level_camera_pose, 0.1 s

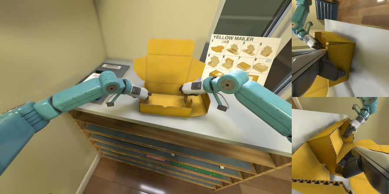R 212 376 428, 16 81 57, -96 0 27, 0, tips 15 41 123, 18 53 125, 5 54 125. L -19 400 444, 10 72 69, -98 -6 20, 3, tips 15 -42 123, 20 -61 125, 4 -60 125. Base. Head 14 43. Camera 1315, 0 68 73, 100 0 0
R553594357516581557404500527000t500500500i500500500m500500500 L495600361510572569402494520003t500500500i500500500m500500500 B500500500 E500500

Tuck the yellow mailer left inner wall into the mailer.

Rt506525488i502484493m500491495 L495601361510572569402494520000t503477489i500516494m501509496
